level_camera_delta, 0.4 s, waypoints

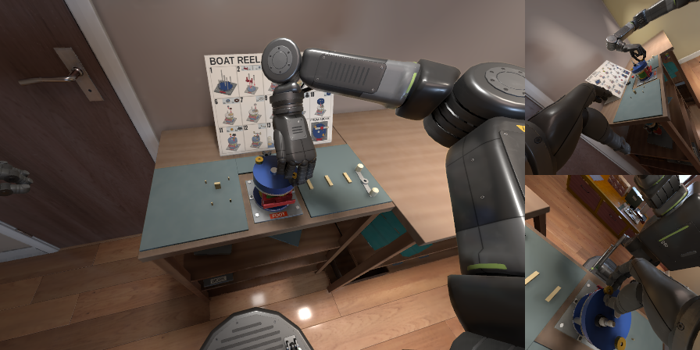R 85 329 291, -3 100 4, 31 5 -95, 15, tips 15 32 124, 24 64 125, 6 61 126, -10 40 66, -21 39 60. L -405 273 146, 40 87 31, -68 50 -53, 96, tips 15 12 123, 21 -106 124, 4 -106 125, -13 -107 122, -28 -104 102. Base. Head -13 40. Camera 460, 3 76 65, 100 -4 0

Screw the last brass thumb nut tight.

R500500501499529500485t501514496i499493499m500492497r500500497l501500497 L499500500499499500500 B500500500 E499500
